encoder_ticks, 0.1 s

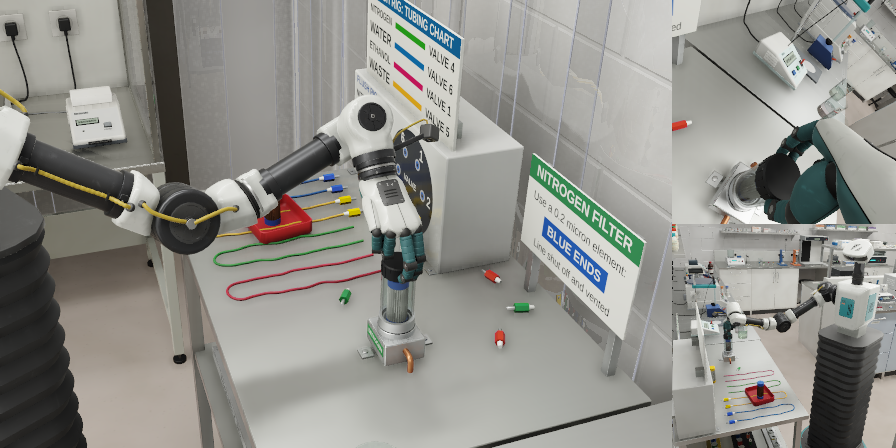R joints 46 26 60 -20 -111 88, 481 -555 163, 1 0 -100, -43 -90 0, 46, tips 13 15 124, 24 76 125, 6 76 125, -10 43 56, -22 42 51. Torso joints 447. Base. Camera -372 -1217 865, 63 59 -51, 68 -73 0
2575,2348,2728,1817,786,3053,46,13,15,124,24,76,125,6,76,125,-10,43,56,-22,42,51,447,0,0,2048

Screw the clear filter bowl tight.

2672,2329,2558,1787,757,3215,32,18,47,116,22,62,122,6,62,121,-11,43,56,-21,41,51,447,0,0,2048
